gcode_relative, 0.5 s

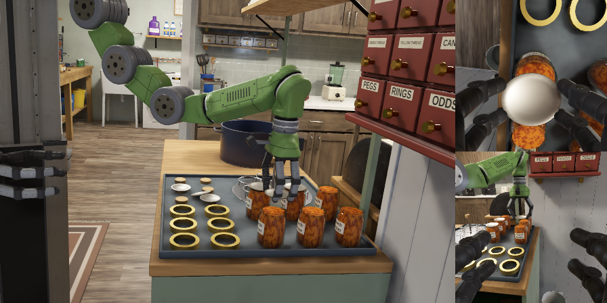R 434 39 232, 31 95 0, 95 -31 1, 81, tips 18 -49 147, 18 48 147, -18 48 147, -18 -48 147. L 537 517 154, 0 0 -100, -93 36 0, 51, tips 19 34 147, 18 -33 147, -18 -33 147, -18 34 147. Base. Camera 1179 -80 485, -79 55 -27, 55 83 7

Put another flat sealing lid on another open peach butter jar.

T1 G91 G1 X0.0 Y0.0 Z0.0 A0.0 B0.0 C0.0 S80.6
T2 G91 G1 X-6.5 Y-2.5 Z-36.1 A0.5 B-0.4 C-0.4 S35.9
